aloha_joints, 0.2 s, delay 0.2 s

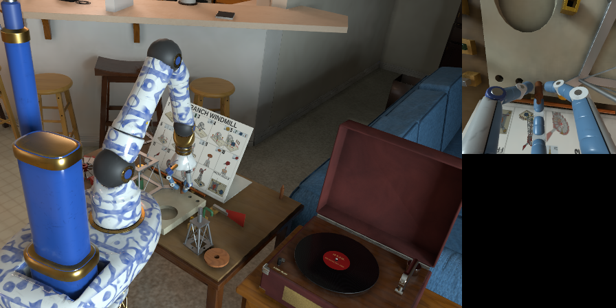R joints 11 32 7 127 -10 21 -52, 421 -24 65, 1 1 -100, 56 83 1, 23, tips 0 -19 146, 17 9 146, -17 9 146. Torso joints 539. Base. Camera -779 -643 1009, 81 30 -51, 39 -92 8
[0.186, 0.564, 0.129, 2.212, -0.167, 0.368, -0.903, 0.16, 0.000, -0.019, 0.146, 0.017, 0.009, 0.146, -0.017, 0.009, 0.146, 0.539, 0.000, 0.000, 0.000]

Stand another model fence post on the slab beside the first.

[0.195, 0.529, 0.140, 2.217, -0.160, 0.397, -0.908, 0.18, 0.000, -0.021, 0.147, 0.018, 0.010, 0.146, -0.018, 0.011, 0.147, 0.539, 0.000, 0.000, 0.001]
